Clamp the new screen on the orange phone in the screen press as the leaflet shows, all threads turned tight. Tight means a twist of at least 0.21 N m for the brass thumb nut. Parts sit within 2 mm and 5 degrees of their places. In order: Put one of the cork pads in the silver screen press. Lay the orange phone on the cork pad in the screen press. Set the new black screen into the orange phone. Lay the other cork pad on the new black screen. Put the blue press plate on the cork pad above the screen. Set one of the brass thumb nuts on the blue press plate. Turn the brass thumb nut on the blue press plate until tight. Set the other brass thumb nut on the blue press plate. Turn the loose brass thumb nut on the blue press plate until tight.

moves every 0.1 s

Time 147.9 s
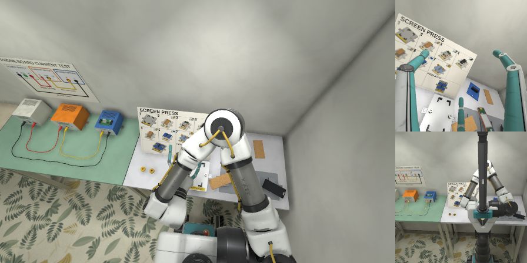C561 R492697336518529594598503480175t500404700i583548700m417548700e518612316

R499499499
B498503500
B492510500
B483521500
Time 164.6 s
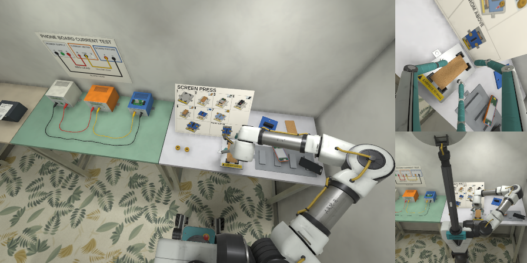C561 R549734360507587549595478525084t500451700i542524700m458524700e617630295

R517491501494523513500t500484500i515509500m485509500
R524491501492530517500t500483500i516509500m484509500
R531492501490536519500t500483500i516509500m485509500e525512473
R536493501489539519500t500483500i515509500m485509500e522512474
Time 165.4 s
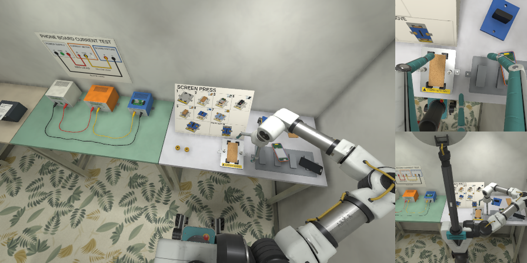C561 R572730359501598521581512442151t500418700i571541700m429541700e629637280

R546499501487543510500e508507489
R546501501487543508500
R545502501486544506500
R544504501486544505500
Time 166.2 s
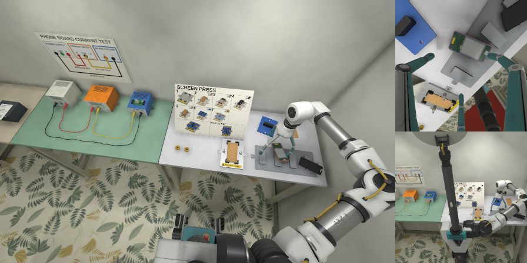C561 R602734358494599489490488401151t500417700i571541700m429541700e630644281

R522508501489531497500
R516507500491524497500
R511505499493518497500
R506503499496511498500
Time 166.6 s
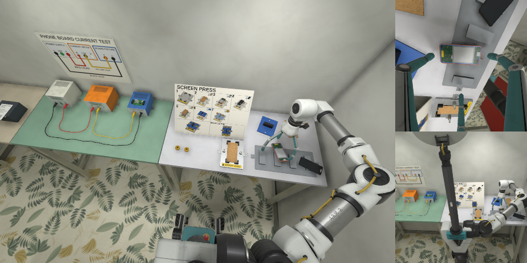C561 R607737357492598480462478410151t500417700i571541700m429541700e627646285

R502500499498506498500
hold
hold
hold
hold
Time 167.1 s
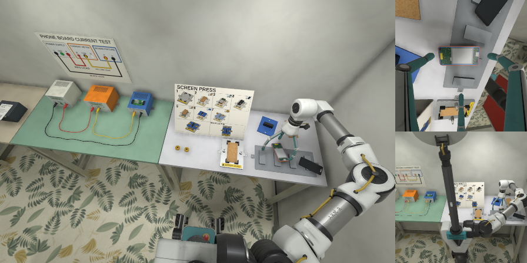C561 R608737357493598479459478412151t500417700i571541700m429541700e627646286

hold
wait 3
R497503498
R495508497500500501500
R492513497
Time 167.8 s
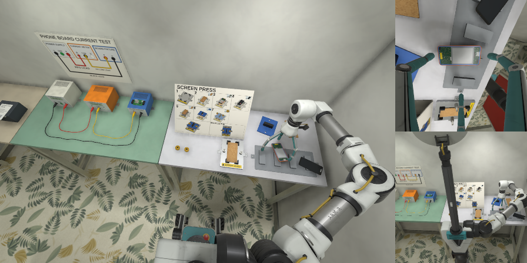C561 R607739357493597479459478412151t500417700i571541700m429541700e627646286

R492516497
R493516497501499500500
R495515497
R497511498
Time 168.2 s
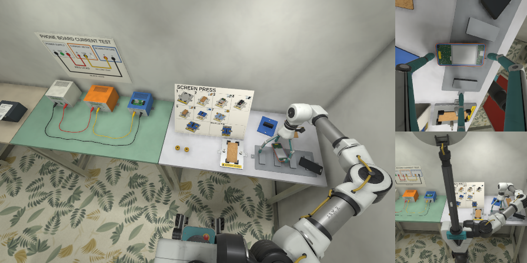C561 R605745357492598479460478411151t500417700i571541700m429541700e627649287

R498508498
R499504499
Rt500502500i499499500m501499500
Rt500507500i494497500m506496500
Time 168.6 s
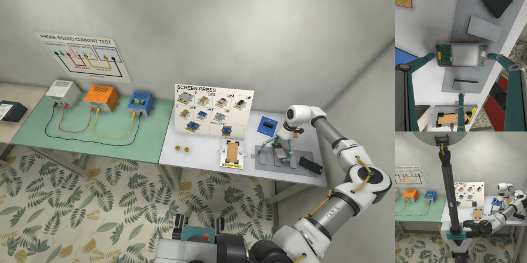C561 R605746357493598480460479411149t500418700i570540700m430541700e627649287

R500501499t500511500i491495500m509494500
Rt500512500i491495500m509494500
R501500498t500499500i502500500m509495500
Rm510495500
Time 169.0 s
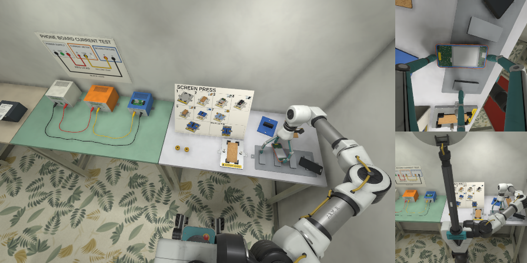C561 R605746357493598480460479411135t500424699i567540699m442534700e627650287

Rt500505501i495495501m502499500
R500496499t500511501i486492502m505497501
R500492499t500513501i486491501m505497501
R499486499t500513501i488489501
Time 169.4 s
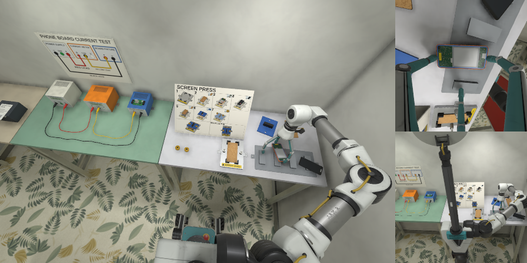C561 R606745356492598480460478411127t500426699i564542700m448530701e627649286

R499482499t500511501i490486501m504498500e500492500
R499482499
R499483499
R498485499
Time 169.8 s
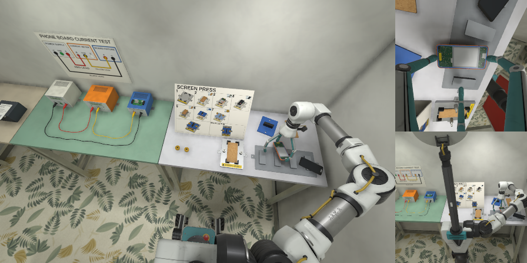C561 R606739356492598480460478411125t500426699i564541699m451529701e627646285

R499488499
R499492499i491485502
R499496499
hold
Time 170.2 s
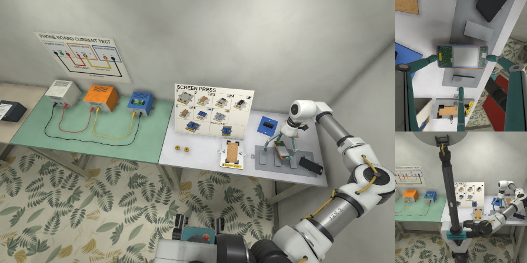C561 R606737356492598480460478411126t500426699i566541699m451529701e627645285

hold
R492492499501501500500
R484484499502502499500
R469475499503504498500
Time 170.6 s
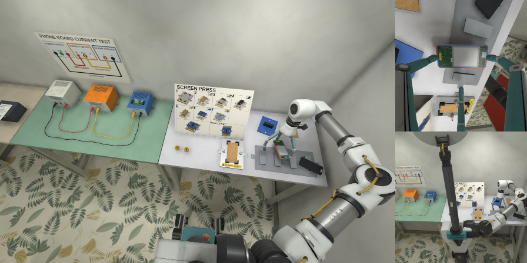C561 R603735356492598481458480411126t500426699i566540699m451529701e627644284

R455471499504504497500
R442472499505505497500
R433476500506505497500e488483512
R427485500505506497500e484484517
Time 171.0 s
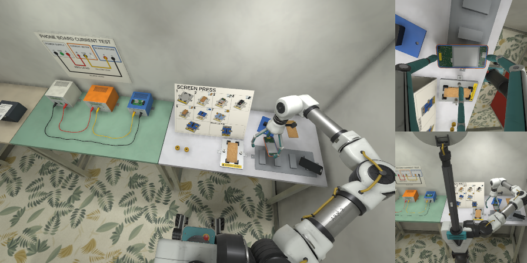C561 R583726357495599488453487413126t500426699i566540699m451529701e625639286

R425492500505506497500e480486522
R424502500505506497500e476491527
R426509501506505497500e472493530
R430518500505505497500e471498531
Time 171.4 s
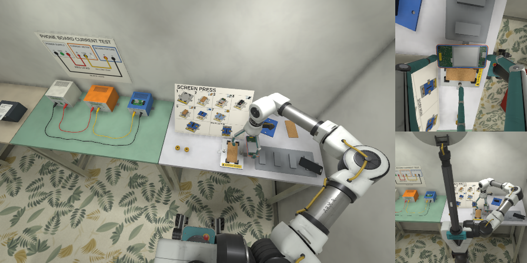C561 R559728358499600494446494416126t500426699i566540699m451529701e617634295

R437524500505505497500e469500531
R448527499504505498500
R460526499504504498500
R472522498503503499500
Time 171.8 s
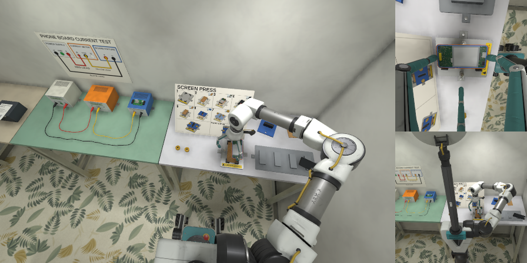C561 R542737359502600499442500419126t500426699i566540699m451529701e607635306

R482517499
R490510499
R496504499501500500500
hold
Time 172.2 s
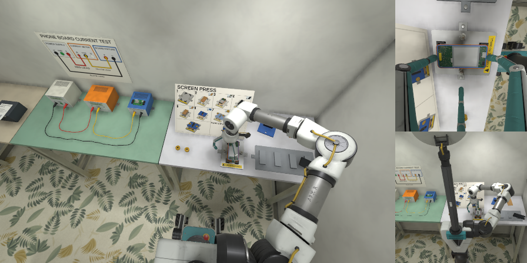C561 R539741359502600500441501419126t500426699i566540699m451529701e604636308

hold
hold
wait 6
R499501499500501499500
R498504499500502498500
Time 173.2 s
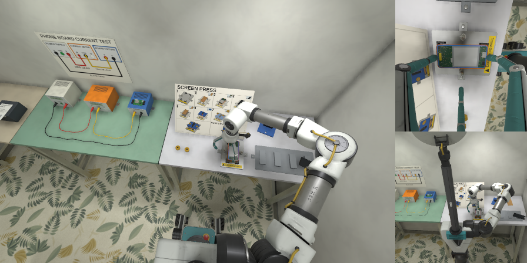C561 R539741359502600500441502420126t500426699i566540699m451529701e604636308

R498507499
R498507499
R499507499500501499500
R499507499
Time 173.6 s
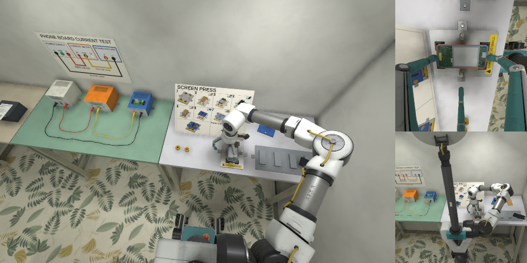C561 R539744359504600500439502420126t500426699i566540699m451529701e602637310

R499507499
R499506499
R499504499
R499502499
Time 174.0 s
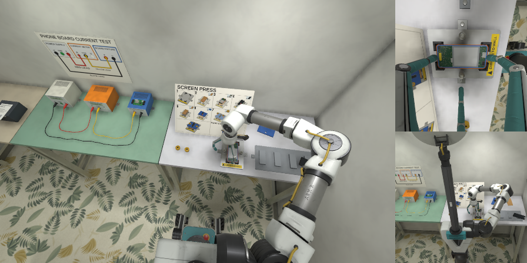C561 R539747359504600500439502421126t500426699i566540699m451529701e602639310

hold
R499500499500500500500t500508501i492489501
R498499499t500503500i497496500
Rt500499500i501500500m499500500
R497499499t500499500i501501500m499501500
R497499499t500498500i501501500m498501500
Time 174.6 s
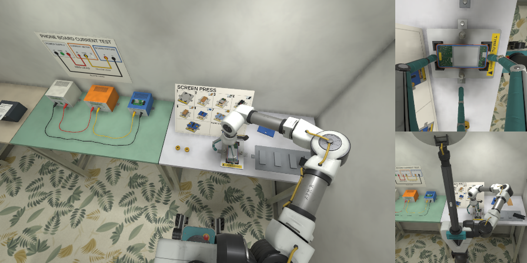C561 R539747359504600500439502421129t500425699i568542699m450529701e602639311

Rt500498500i502501500m497502500
Rt500495500i505502500m493504500
Rt500491500i508503500m484509499
Rt500494500i506501500m482510499
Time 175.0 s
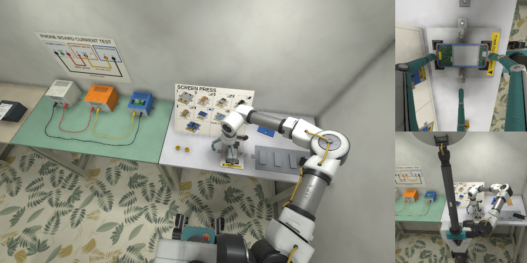C561 R538747359504600500439502421142t500419699i573544699m442534701e602639311

Rt500499500i502499500
Ri498498500
Ri496498501
Ri496498501
R499497500
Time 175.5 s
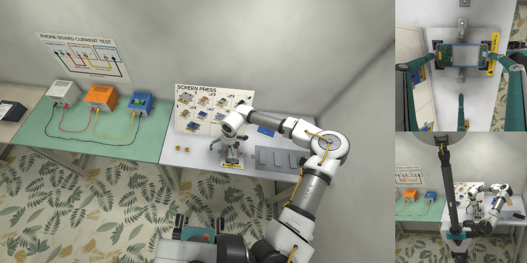C561 R538747359504600500439502421151t500418699i572542700m429541700e602639311

R499493499i499499500
R499488499
R499483499
R499480499
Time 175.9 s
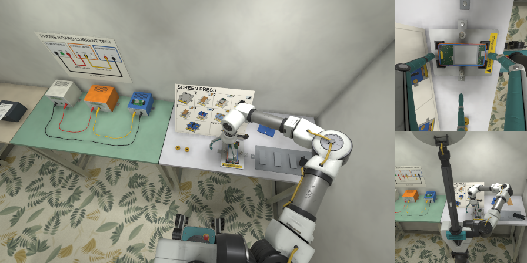C561 R538743359504600500439502421151t500418699i571541700m429541700e602638310

R499478499
R502480499500497500500t500507501i496498500m504498500
R507483498499491499500t500512501i491495500m509495500
R517486496497482497500t500512500i490494500m510494500e507495493
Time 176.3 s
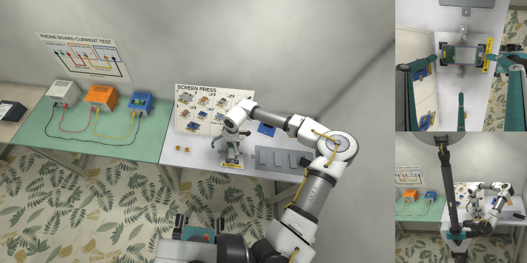C561 R540737359504600500444502417135t500427700i565538700m436537700e604635308

R528485494495472495500t500511500i490494500m510494500e512495489
R541484492493464494500t500511500i490494500m510494500e517496485
R552483489491459494500t500512500i490494500m510494500e523498480
R561484488490456495500t500511500i490494500m510494500e526498476
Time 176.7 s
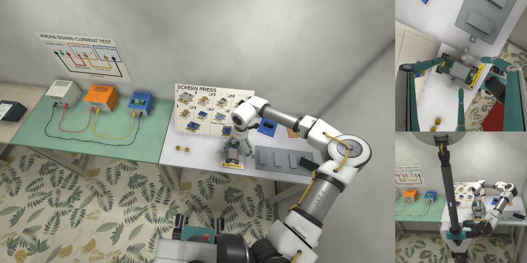C561 R555732356512599495483497401106t500442700i553530700m448530700e609633303

R567486486488454495500t500511500i490494500m510494500
R570489486487454496500t500512500i490494500m510494500
R572491485486455496500t500512500i490494500m510494500
R573493486486456497500t500501500i499499500m501499500e526505471
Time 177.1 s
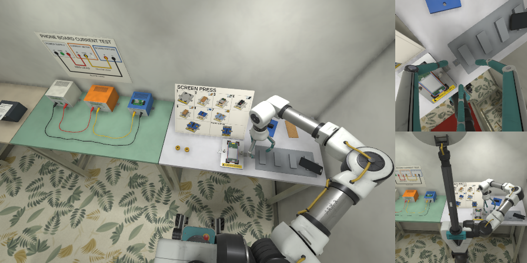C561 R580728351520597489536482408078t500456700i541523700m460523700e618633294

R573495485485457497500t500511498i485492498m515492498e525510472
R573497485484458498500t500503500i498499500m502499500e525514471
R573499485483459499500i496498500m503498500
R574500485482459500500
